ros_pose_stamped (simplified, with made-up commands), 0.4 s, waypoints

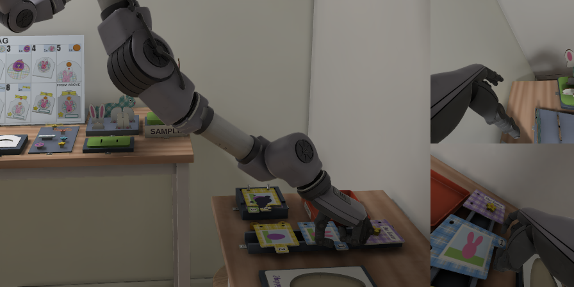R 324 -641 19, 3 2 -100, 68 -74 0, 19, tips 15 23 109, 23 70 110, 5 44 73, -11 40 65, -27 38 58. L 593 424 282, 0 0 -100, -100 0 0, 96, tips 15 12 123, 26 -105 124, 5 -106 125, -16 -106 122, -40 -102 103. Base. Camera -656 -1325 609, 65 69 -31, 73 -68 0
right_pose: {position: {x: 0.3236, y: -0.6405, z: 0.0185}, orientation: {x: -0.932, y: -0.363, z: -0.018, w: 0.005}}
right_gripper: {position: 0.0186}
right_thumb: {thumb_x: 0.0152, thumb_y: 0.0230, thumb_z: 0.1086}
right_index: {index_x: 0.0230, index_y: 0.0697, index_z: 0.1098}
right_middle: {middle_x: 0.0050, middle_y: 0.0436, middle_z: 0.0728}
right_ring: {ring_x: -0.0113, ring_y: 0.0400, ring_z: 0.0648}
right_little: {little_x: -0.0271, little_y: 0.0378, little_z: 0.0582}
left_pose: {position: {x: 0.5927, y: 0.4245, z: 0.2820}, orientation: {x: -0.707, y: 0.707, z: 0.000, w: 0.000}}
left_gripper: {position: 0.0960}
left_thumb: {thumb_x: 0.0150, thumb_y: 0.0120, thumb_z: 0.1231}
left_index: {index_x: 0.0259, index_y: -0.1054, index_z: 0.1244}
left_middle: {middle_x: 0.0050, middle_y: -0.1062, middle_z: 0.1253}
left_ring: {ring_x: -0.0161, ring_y: -0.1063, ring_z: 0.1217}
left_little: {little_x: -0.0397, little_y: -0.1020, little_z: 0.1032}
base: {forward: 0.0000, left: 0.0000, turn_left: 0.000}

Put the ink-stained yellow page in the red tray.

right_pose: {position: {x: 0.3243, y: -0.6413, z: 0.0271}, orientation: {x: -0.932, y: -0.363, z: -0.018, w: 0.005}}
right_gripper: {position: 0.0189}
right_thumb: {thumb_x: 0.0152, thumb_y: 0.0231, thumb_z: 0.1086}
right_index: {index_x: 0.0232, index_y: 0.0699, index_z: 0.1098}
right_middle: {middle_x: 0.0050, middle_y: 0.0435, middle_z: 0.0742}
right_ring: {ring_x: -0.0115, ring_y: 0.0400, ring_z: 0.0651}
right_little: {little_x: -0.0273, little_y: 0.0375, little_z: 0.0588}
base: {forward: 0.0000, left: -0.0001, turn_left: 0.000}
